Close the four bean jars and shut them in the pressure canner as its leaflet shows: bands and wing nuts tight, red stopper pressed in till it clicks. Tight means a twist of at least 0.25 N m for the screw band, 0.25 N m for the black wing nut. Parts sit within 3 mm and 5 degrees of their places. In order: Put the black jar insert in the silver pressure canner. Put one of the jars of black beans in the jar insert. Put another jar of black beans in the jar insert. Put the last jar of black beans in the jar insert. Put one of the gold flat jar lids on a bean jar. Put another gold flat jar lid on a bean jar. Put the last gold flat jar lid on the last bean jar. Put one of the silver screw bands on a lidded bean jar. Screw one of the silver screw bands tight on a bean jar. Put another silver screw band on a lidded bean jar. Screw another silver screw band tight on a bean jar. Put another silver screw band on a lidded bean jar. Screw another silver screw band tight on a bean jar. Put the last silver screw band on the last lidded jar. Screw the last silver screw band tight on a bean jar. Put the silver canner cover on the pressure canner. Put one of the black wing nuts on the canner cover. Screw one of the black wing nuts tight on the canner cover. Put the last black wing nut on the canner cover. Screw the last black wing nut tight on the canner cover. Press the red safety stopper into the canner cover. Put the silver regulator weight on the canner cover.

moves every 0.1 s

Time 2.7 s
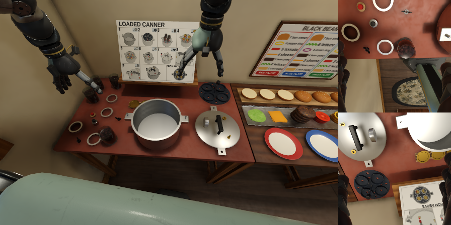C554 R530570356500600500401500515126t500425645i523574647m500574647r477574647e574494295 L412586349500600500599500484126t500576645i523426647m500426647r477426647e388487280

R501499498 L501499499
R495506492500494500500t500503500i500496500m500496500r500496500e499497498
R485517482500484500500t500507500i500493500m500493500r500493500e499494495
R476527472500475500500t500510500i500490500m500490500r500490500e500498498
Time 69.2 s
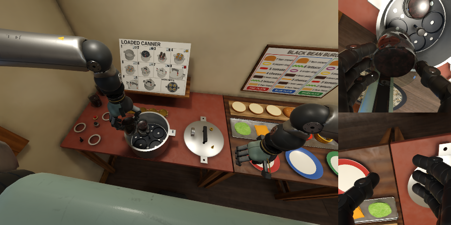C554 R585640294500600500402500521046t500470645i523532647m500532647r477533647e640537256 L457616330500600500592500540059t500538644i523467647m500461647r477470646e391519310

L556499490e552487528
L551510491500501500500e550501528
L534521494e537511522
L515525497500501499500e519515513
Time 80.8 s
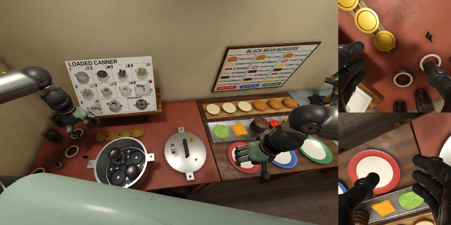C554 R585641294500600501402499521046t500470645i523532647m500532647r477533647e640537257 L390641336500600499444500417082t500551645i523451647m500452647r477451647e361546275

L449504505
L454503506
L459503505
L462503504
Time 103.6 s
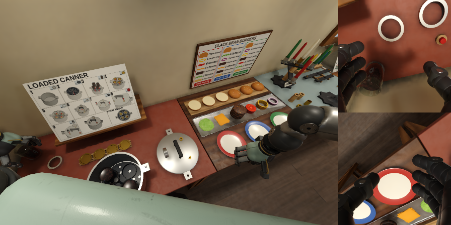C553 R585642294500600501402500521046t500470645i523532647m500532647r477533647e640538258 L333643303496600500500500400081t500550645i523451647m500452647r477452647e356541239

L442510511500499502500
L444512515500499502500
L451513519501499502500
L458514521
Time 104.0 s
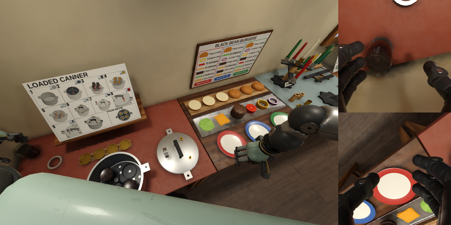C554 R586642294500600501402500521046t500470645i523532647m500532647r477533647e641538257 L310649310495600500501500400081t500550645i523451647m500452647r477452647e357545255

L466513521
L474512519
L483508514
L492503507
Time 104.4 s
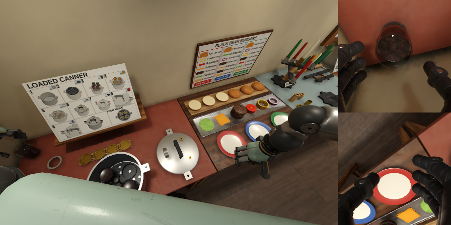C554 R586642294500600500402500521046t500470645i523532647m500532647r477533647e641538257 L300654318494600500501500400081t500550645i523451647m500452647r477452647e363556277

L498499501
hold
L501498498500499501500
hold
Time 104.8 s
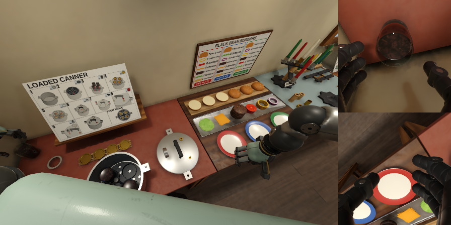C554 R586642294500600501402500521046t500470645i523532647m500532647r477533647e641538257 L299654318493600500502500400081t500550645i523451647m500452647r477452647e363557279

hold
L502510500e502504503
L502521499
L502524499
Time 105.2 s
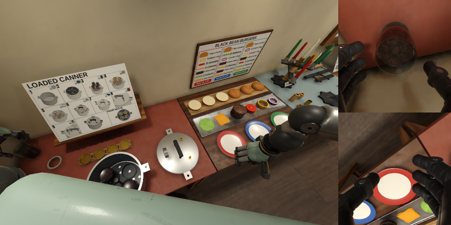C554 R586642294500600501402500521046t500470645i523532647m500532647r477533647e641538257 L300658318493600500502500400081t500550645i523451647m500452647r477452647e364559280

L501521498
L501513499
hold
L501498498
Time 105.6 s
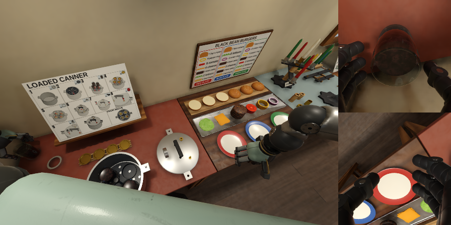C554 R586642294500600501402500521046t500470645i523532647m500532647r477533647e641538257 L299665318493600500502500400081t500550645i523451647m500452647r477452647e367564283

hold
hold
hold
L501499499500501500500
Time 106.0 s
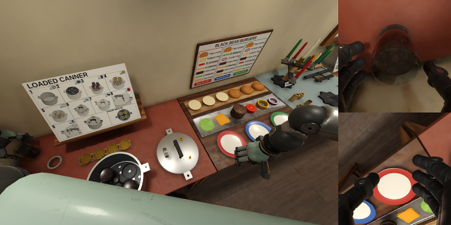C554 R586642294500600501402500521046t500470645i523532647m500532647r477533647e641538257 L299665318493600500502500400081t500550645i523451647m500452647r477452647e366563283

Lt500495500i500503500m500502500r500503500
Lt500491500i500507500m500506500r500506500
L501499498t500488500i500510500m500509500r500509500
Lt500490500i500512500m500511500r500511500
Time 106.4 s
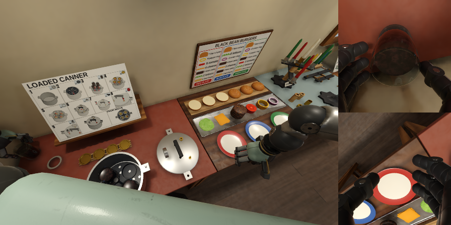C554 R586642294500600501402500521046t500470645i523532647m500532647r477533647e641538257 L299665318493600500501500400067t500542645i523458647m500458647r477458647e366564283

Lt500493500i500512500m500511500r500512500
L502499499t500501500i500499500m500500499r500500499
Lt500491498i500501499m500503499r500501499
Lt500481496i500505499m500508499r500504499
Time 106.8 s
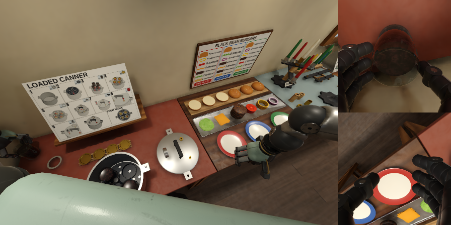C554 R586642294500600501402500521046t500470645i523532647m500532647r477533647e641538257 L300665318493600500501500400062t500540645i523463646m500460647r477463646e366563283

Lt500474494i500511498m500513498r500510498
Lt500477495m500514498r500509499
Lt500475494i500514498m500521497r500510499
Li500515498m500522497
hold
L507496497500502500500
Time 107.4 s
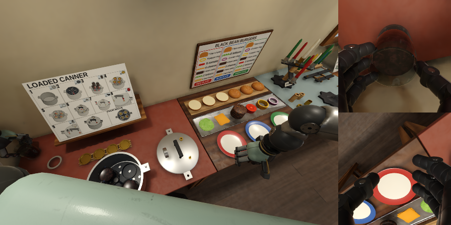C554 R586642294500600501402500521046t500470645i523532647m500532647r477533647e641538257 L300665318493600500501500400059t500537644i523465646m500460647r477470646e366563283

L516488494500507500500
L523480492500512500500
L531476489501516500500
L539477488501519500500
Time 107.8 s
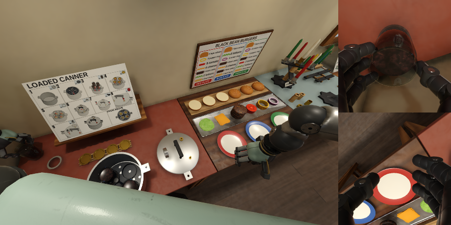C554 R586642294500600501402500521046t500470645i523532647m500532647r477533647e641538256 L309659315493600501484500401059t500537644i523465647m500460647r477470646e359550265

L543478488500522500500
L549478487500525499500e497476464
L551478486500527499500
L548479486500525499500
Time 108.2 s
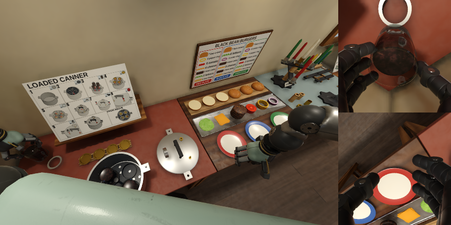C554 R586642294500600500402500521046t500470645i523532647m500532647r477533647e641538257 L329650310493600504450500414059t500537644i523465647m500460647r477470646e356539247

L543481487500522499500
L538482488500519499500
L536484490500518499500
L537487494500518499500
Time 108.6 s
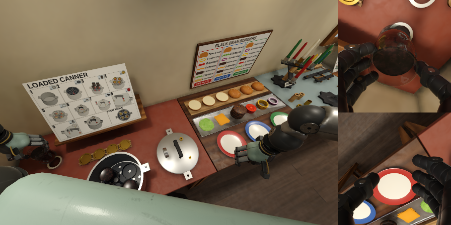C554 R586642294500600501402500521046t500470645i523532647m500532647r477533647e641538257 L346643306495600506426500433059t500537644i523465647m500460647r477470646e357533238

L539490497499518499500
L540493501499518499500e500501502
L541496505500517499500e499506506
L542498509501517500500e498508511
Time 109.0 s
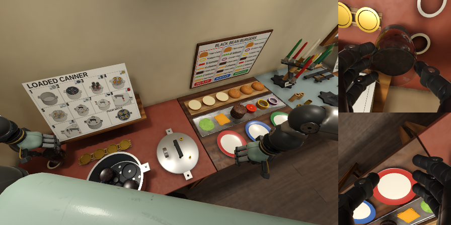C554 R585642294500600501402500521046t500470645i523532647m500532647r477533647e641538257 L361640306496600506412500453059t500537644i523465647m500460647r477470646e357532238

L543500510500517500500
L544501511500517499500
L544500512500517499500
L545498513500516500500
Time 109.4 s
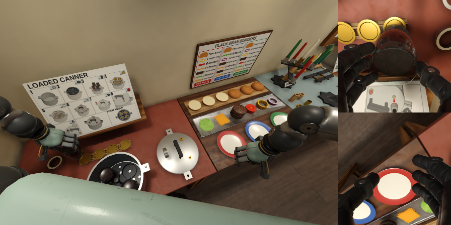C554 R585642294500600500402500521046t500470645i523532647m500532647r477533647e641538257 L382642312499600507402500480059t500537644i523465647m500460647r477470646e356537246

L547495514500515500500
L545492514500514500500
L544489515500513499500
L542488515500512500500
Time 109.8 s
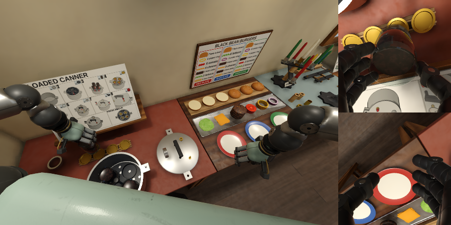C554 R585642294500600501402500521046t500470645i523532647m500532647r477533647e640538257 L401639319500600507400500502059t500537644i523465647m500460647r477470646e357544260

L540488514500511500500
L537489513500510500500
L535488511500510500500e512511536
L535486511500510499500e513501535
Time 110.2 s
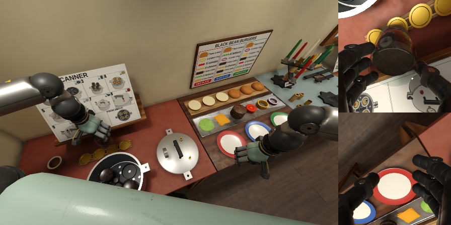C554 R585642294500600501402500521046t500470645i523532647m500532647r477533647e640538257 L418635325501600507402500518059t500537644i523465647m500460647r477470646e361551276

L534484510500509499500e515491536
Re500500500 L534481508500509500500e518484536
L533478507501510501500e518481534
L529476504500510500500e518479527
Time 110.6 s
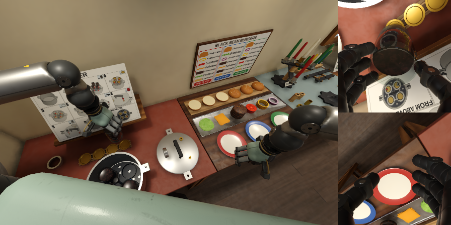C554 R585642294500600501402500521046t500470645i523532647m500532647r477533647e640538257 L433627329502600507405500532059t500537644i523465647m500460647r477470646e368545291

L524478502500508500500e514481521
L513487500500504500500e509490512
Le505497505
hold
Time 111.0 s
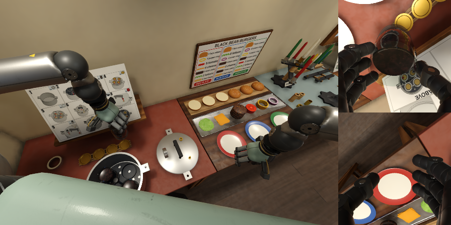C554 R585642294500600501402499521046t500470645i523532647m500532647r477533647e640538257 L439622330503600506408500540059t500537644i523465647m500460647r477470646e372540296

hold
hold
hold
B497500500
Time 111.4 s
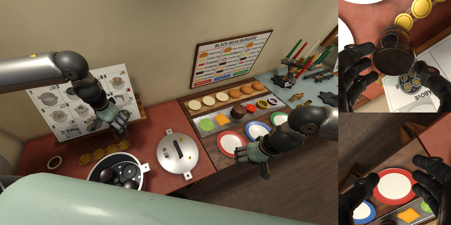C554 R585642294500600501402500521046t500470645i523532647m500532647r477533647e640538257 L439622330503600506408500539059t500537644i523465647m500460647r477470646e372540296

B487502500
B474504500
B461505500
B451506500
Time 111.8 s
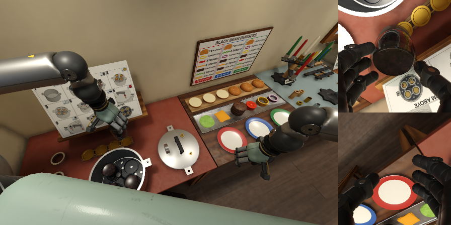C554 R585642292499600500402499521046t500470645i523532647m500532647r477533647e640538254 L439622328503600506408500539059t500537644i523465647m500460647r477470646e371540293

B444507500
B440508500
B439508500
B440507499
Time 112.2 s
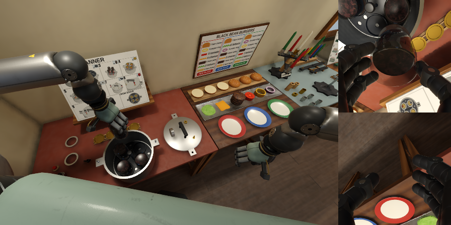C554 R585642294500600501402500521046t500470645i523532647m500532647r477533647e640538257 L439622330503600506408500539059t500537644i523465647m500460647r477470646e372540297

B446507499
B452506500
B462505500
B473503500
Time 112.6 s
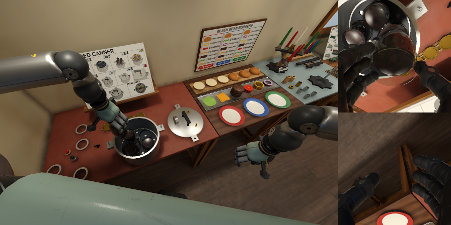C553 R586642295500600501402500521046t500470645i523532647m500532647r477533647e641538259 L440622331503600506408500539059t500537644i523465647m500460647r477470646e373540298

B487502500
hold
hold
hold
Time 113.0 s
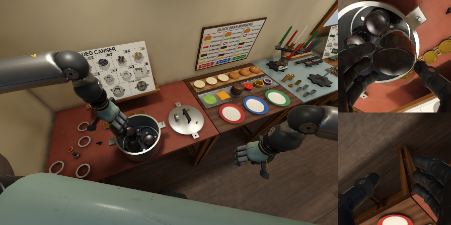C554 R585642294500600500402500521046t500470645i523532647m500532647r477533647e640538257 L439622330503600506408500539059t500537644i523465647m500460647r477470646e373540297

hold
hold
hold
hold
